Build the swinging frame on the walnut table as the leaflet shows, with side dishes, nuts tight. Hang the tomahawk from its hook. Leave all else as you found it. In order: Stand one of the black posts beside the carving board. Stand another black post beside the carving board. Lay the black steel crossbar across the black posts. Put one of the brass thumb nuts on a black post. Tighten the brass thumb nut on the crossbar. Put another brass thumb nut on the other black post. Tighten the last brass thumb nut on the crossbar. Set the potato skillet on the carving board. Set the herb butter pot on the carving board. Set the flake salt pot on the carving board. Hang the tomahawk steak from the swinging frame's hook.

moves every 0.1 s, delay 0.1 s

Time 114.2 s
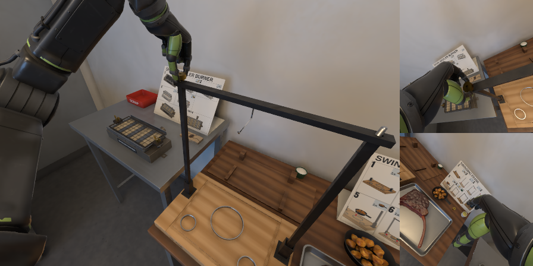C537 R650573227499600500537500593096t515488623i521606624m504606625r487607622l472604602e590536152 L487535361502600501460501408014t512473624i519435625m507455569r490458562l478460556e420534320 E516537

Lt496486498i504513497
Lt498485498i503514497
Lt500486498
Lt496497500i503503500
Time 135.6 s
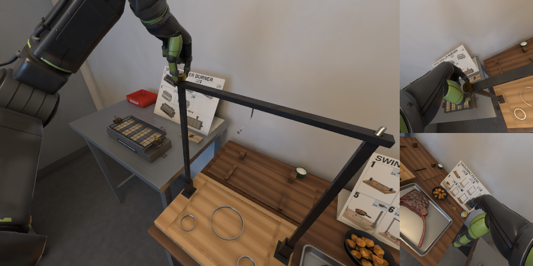C537 R650573227499600500537500593096t515488623i521606624m504606625r487607622l472604602e590536152 L488535361502600501460501408013t510473624i520435625m507455569r490458562l478460556e420534320 E516537

Lt497486498i503514497
Lt499486499i501514497
Lt501486499
Lt496499500i504501500
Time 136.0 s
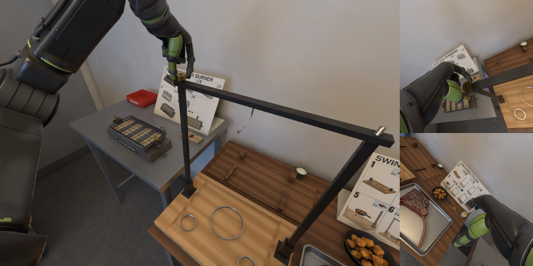C537 R650573227499600500537500593096t515488623i521606624m504606625r487607622l472604602e590536152 L488535361502600501460501408006t502468624i529440625m507455569r490458562l478460556e420534320 E516537

Lt495502500i505498500
Lt497504500i503496500
Lt504507500i496493500
Lt513508500i488491500
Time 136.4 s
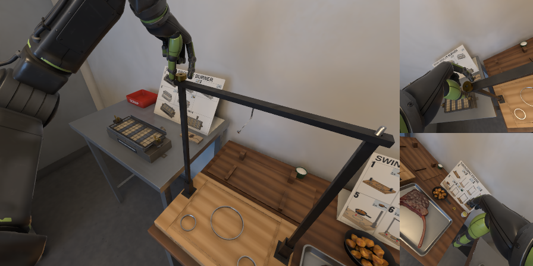C537 R650573227499600500537500593096t515488623i521606624m504606625r487607622l472604602e590536152 L488535361502600501460501408010t498471625i532437625m507455569r490458562l478460556e420534320 E516537

Lt517508500i483493500
Lt514504499i487497499
Lt508497499i494504499
Lt503490498i499510498
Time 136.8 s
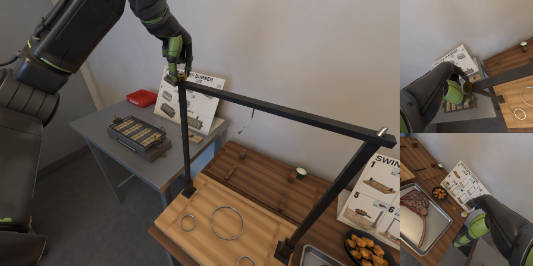C537 R650573227499600500537500593096t515488623i521606624m504606625r487607622l472604602e590536152 L488535361502600501460501408019t516476624i515431625m507455569r490458562l478460556e420534320 E516537

Lt501487498i501513498
Lt498489498
Lt497490498i502511498
Lt496490498i503511497
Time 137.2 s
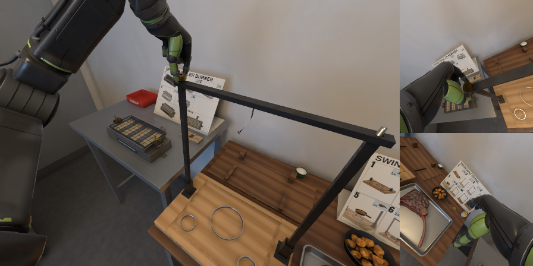C537 R650573227499600500537500593096t515488623i521606624m504606625r487607622l472604602e590536152 L488535361502600501460501408014t515473624i515434625m507455569r490458562l478460556e419534320 E516537

L498500500t495489498i505511497
Lt495487498i506512497
Lt495486498i506512497
Lt497485498i505513497
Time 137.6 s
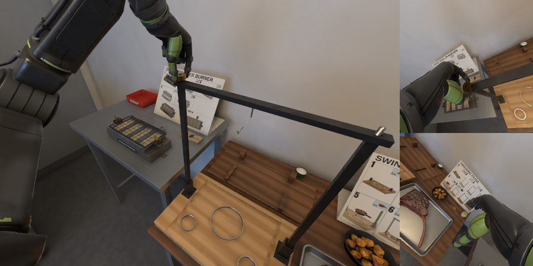C537 R650573227499600500537500593096t515488623i521606624m504606625r487607622l472604602e590536152 L488535361502600501460501408011t507472624i523436625m507455569r490458562l478460556e419534320 E516537

Lt498485498i502514497
Li500513497
Lt496498500i503502500
Lt496501500i505499500
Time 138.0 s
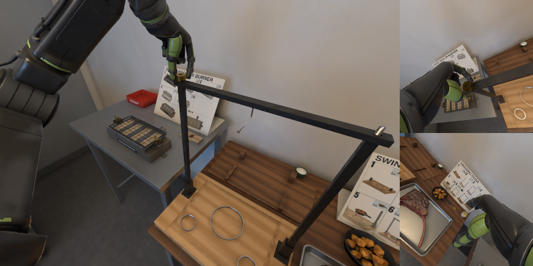C537 R650573227499600500537500593096t515488623i521606624m504606625r487607622l472604602e590536152 L488535361502600501460501408004t500467624i530440625m507455569r490458562l478460556e419534320 E516537

Lt496503500i504497500
Lt501506500i499494500
Lt509509500i491492500
Lt516509500i484492500
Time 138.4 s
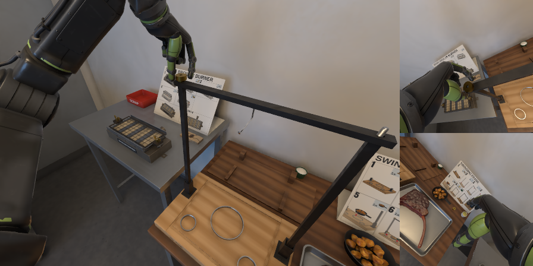C537 R650573227499600500537500593096t515488623i521606624m504606625r487607622l472604602e590536152 L488536361502600501460501408013t501472624i530434625m507455569r490458562l478460556e419534320 E516537

Lt517506500i485495500
Lt511500499i491501499
Lt505492499i497508499
Lt501488498i501512498
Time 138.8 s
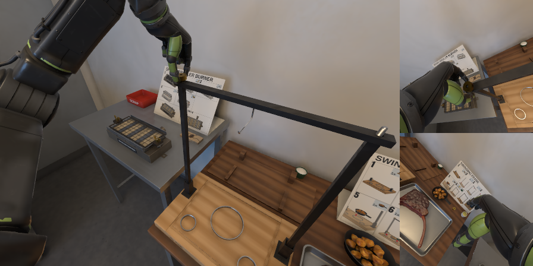C537 R650573227499600500537500593096t515488623i521606624m504606625r487607622l472604602e590536152 L488536361502600501460501408017t517475624i515432625m507455569r490458562l478460556e419534320 E516537

Lt498489498i502512498
Lt497490498
Lt496490498i502511497
Lt496489498i504511497
Lt495488498i505512497
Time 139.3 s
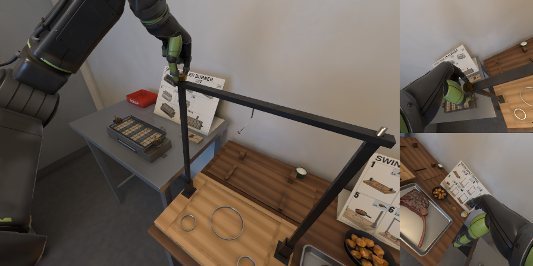C537 R650573227499600500537500593096t515488623i521606624m504606625r487607622l472604602e590536152 L488535361502600501460501408014t514474624i516434625m507455569r490458562l478460556e419534320 E516537

Lt495486498i506512497
Lt496486498i505513497
Lt497485498i503514497
hold
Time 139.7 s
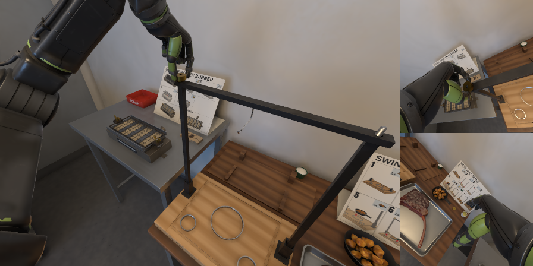C537 R650573227499600500537500593096t515488623i521606624m504606625r487607622l472604602e590536152 L488535361502600501460501408009t505470624i526437625m507455569r490458562l478460556e419534320 E516537

Lt496497500i503503500
Lt495500500i504500500
Lt494501500i504499500
Lt498503500i501497500
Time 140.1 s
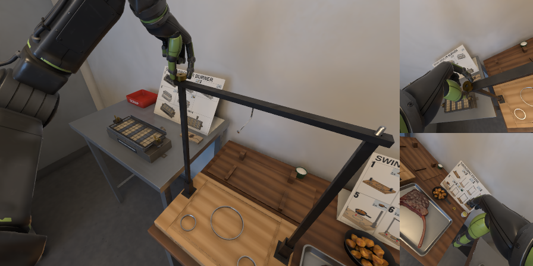C537 R650573227499600500537500593096t515488623i521606624m504606625r487607622l472604602e590536152 L488535361502600501460501408006t499468624i532439625m507455569r490458562l478460556e419534320 E516537

Lt506507500i494493500
Lt514509500i487491500
Lt517507500i483493500
Lt513502499i488498499
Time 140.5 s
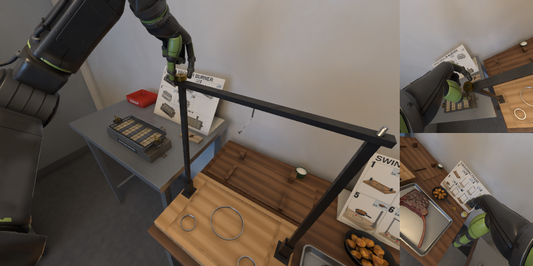C537 R650573227499600500537500593096t515488623i521606624m504606625r487607622l472604602e590536152 L488536361502600501460501408018t507475625i523431626m507455569r490458562l478460556e419534320 E516537

Lt507495499i495505499
Lt502490498i500511498
Lt501488498i502513498
Lt498490498
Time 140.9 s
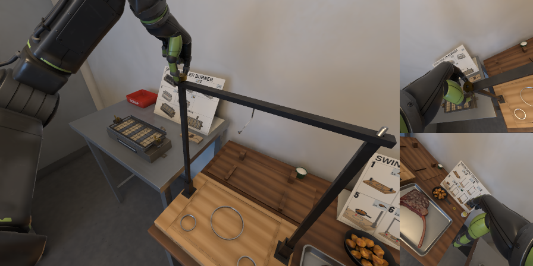C537 R650573227499600500537500593096t515488623i521606624m504606625r487607622l472604602e590536152 L488536361502600501460501408014t517473624i515434625m507455569r490458562l478460556e419534320 E516537

Lt497490498
Lt496490498i504511497
Lt495489498i505512497
Lt494488498i506512497
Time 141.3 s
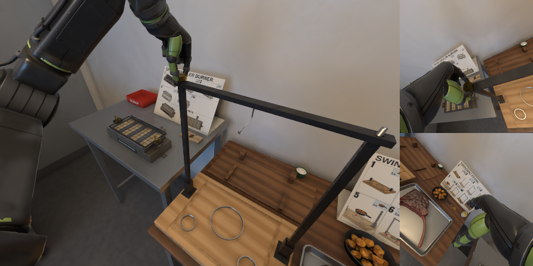C537 R650573227499600500537500593096t515488623i521606624m504606625r487607622l472604602e590536152 L487535361502600501460501408014t514473624i519434625m507455569r490458562l478460556e419534320 E516537

Lt494486498i505513497
Lt494485498i504514497
Li502514497
Lt497485498i500514496
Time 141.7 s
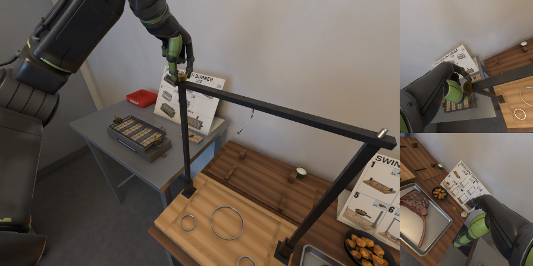C537 R650573227499600500537500593096t515488623i521606624m504606625r487607622l472604602e590536152 L488535361502600501460501408007t505469625i528439625m507455569r490458562l478460556e420534320 E516537

Lt494498499i504502499
Lt492503500i505497500
Lt494505500i504494501
Lt501507500i498492501
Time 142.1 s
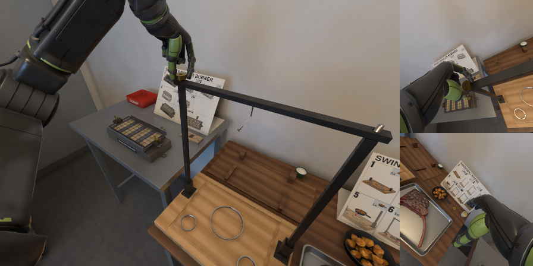C537 R649573227499600500537500593096t515488623i521606624m504606625r487607622l472604602e590536152 L487536361502600501460501408007t497469624i533439625m507455569r490458562l478460556e419534320 E516537

Lt511508500i490491500
Lt517508500i484492500
Lt516504500i486497500
Lt509499499i492503499
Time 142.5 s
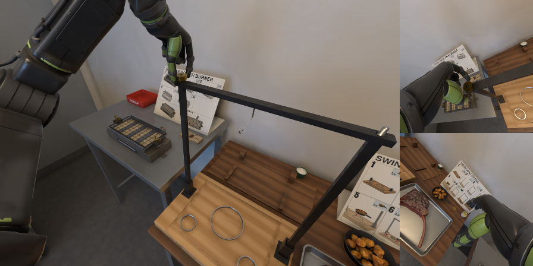C537 R650573227499600500537500593096t515488623i521606624m504606625r487607622l472604602e590536152 L487536361502600501460501408020t515477625i516430625m507455569r490458562l478460556e419534320 E516537

Lt503492498i498509498
Lt501488498i501512498
Lt498489498i502512498
Lt497490498
Lt496490498i503511497
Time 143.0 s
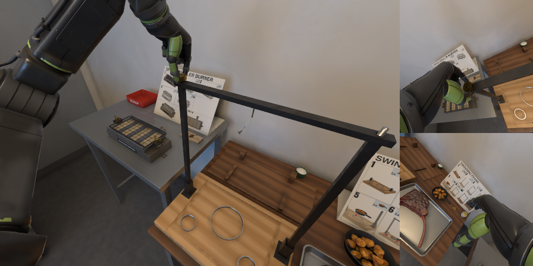C537 R650573227499600500537500593096t515488623i521606624m504606625r487607622l472604602e590536152 L488535361502600501460501408014t516474624i515434625m507455569r490458562l478460556e419534320 E516537

Lt495489498i504511497
Lt494487498i505512497
Lt494486498i506512497
Lt494486498i505513497
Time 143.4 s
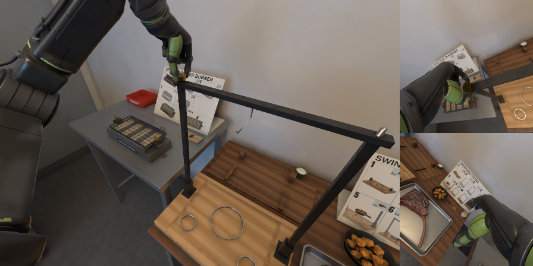C537 R650573227499600500537500593096t515488623i521606624m504606625r487607622l472604602e590536152 L488535361502600501460501408012t512472625i522435625m507455569r490458562l478460556e419534320 E516537

Lt494485498i503514497
Li501511497
Lt499493499i501505499
Lt495499499i503499500
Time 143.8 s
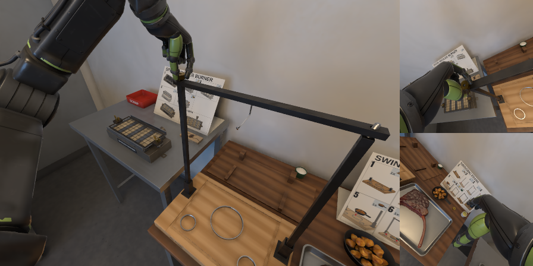C537 R649573227499600500537500593096t515488623i521606624m504606625r487607622l472604602e590536152 L488535361502600501460501408000t507463625i527447623m507455569r490458562l478460556e419534321 E516537

Lt490504499i506492502
Lt489506499i506491502
Lt497508500i501490501
Lt507509500i493491500
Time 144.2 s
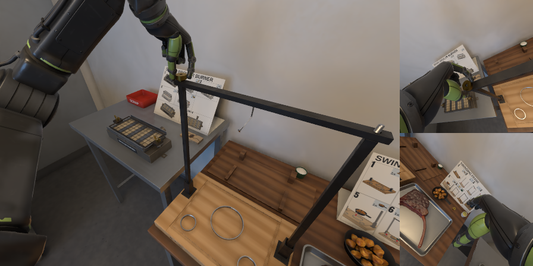C537 R649573227499600500537500593096t515488623i521606624m504606625r487607622l472604602e590536152 L487536361502600501460501408008t498469624i532438625m507455569r490458562l478460556e419534320 E516537

Lt514509500i486492500
Lt515507500i486495500
Lt499499500i501500500m500500501
Lt503500500i497499500m500501504r500500502l500500502
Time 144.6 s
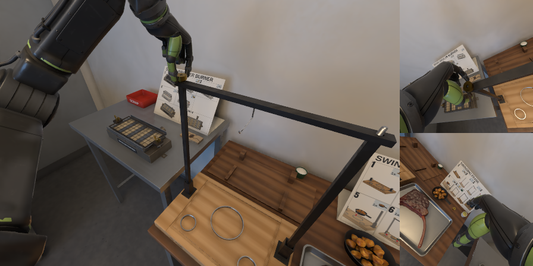C537 R650573227499600500537500593096t515488623i521606624m504606625r487607622l472604602e590536152 L488536361502600501460501408020t512477624i519430625m507455569r490458562l478460556e419534320 E516537

Lt503500500i496499501m500501504l501501503
Lt506504500i495496501m500501504r500500502
L499500500i497497500
Lr500501501l500500501
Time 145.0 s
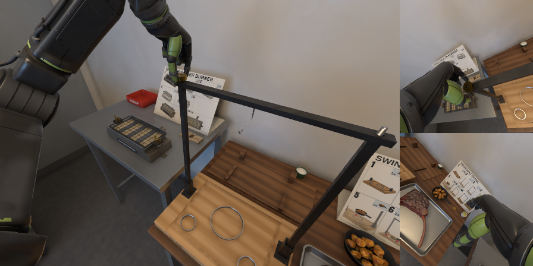C537 R650573227499600500537500593096t515488623i521606624m504606625r487607622l472604602e590536152 L488536361502600501460501408023t515479624i516427625m507456574r490458564l479461559e419534320 E516537

L498501500
Lr500501501
hold
L499500500r500501501
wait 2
